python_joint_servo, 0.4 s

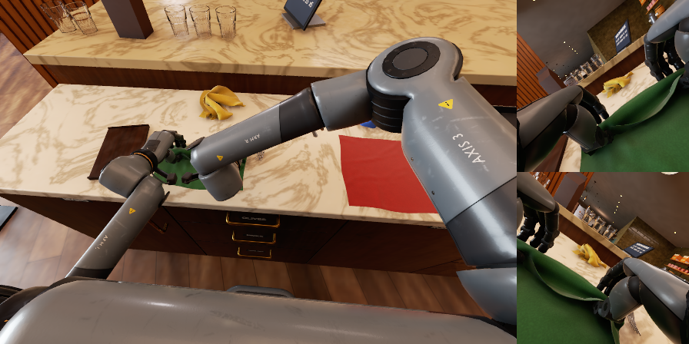R joints 98 15 -102 95 -151 79 -58, 526 134 27, 44 7 -89, 90 1 44, 21, tips 17 29 123, 25 65 125, 6 66 125, -14 60 121. L joints -19 35 -10 128 2 -40 35, 520 288 28, 46 -6 -89, -89 0 -46, 22, tips 17 -27 123, 25 -65 124, 6 -66 124, -14 -60 121. Torso joints 705. Base. Head 5 56. Camera 121 6 528, 56 5 -83, 8 -100 0
right.servo_j([1.702, 0.253, -1.775, 1.660, -2.634, 1.387, -1.017])
right.gripper.move(0.021)
right.move_thumb(0.017, 0.029, 0.123)
right.move_index(0.025, 0.065, 0.125)
right.move_middle(0.006, 0.066, 0.125)
right.move_ring(-0.014, 0.060, 0.121)
left.servo_j([-0.324, 0.613, -0.175, 2.228, 0.035, -0.692, 0.609])
left.gripper.move(0.022)
left.move_thumb(0.017, -0.027, 0.123)
left.move_index(0.025, -0.065, 0.124)
left.move_middle(0.006, -0.066, 0.124)
left.move_ring(-0.014, -0.060, 0.121)
torso.move(0.705)
base.move(0.000, 0.000, 0.000)
head.move(0.083, 0.974)

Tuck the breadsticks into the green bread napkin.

right.servo_j([1.729, 0.166, -1.856, 1.672, -2.742, 1.514, -0.888])
right.move_index(0.025, 0.066, 0.125)
right.move_middle(0.006, 0.067, 0.125)
right.move_ring(-0.014, 0.061, 0.121)
left.servo_j([-0.413, 0.482, -0.160, 2.195, -0.116, -0.464, 0.583])
left.move_thumb(0.017, -0.026, 0.123)
left.move_middle(0.006, -0.067, 0.124)
left.move_ring(-0.014, -0.061, 0.121)
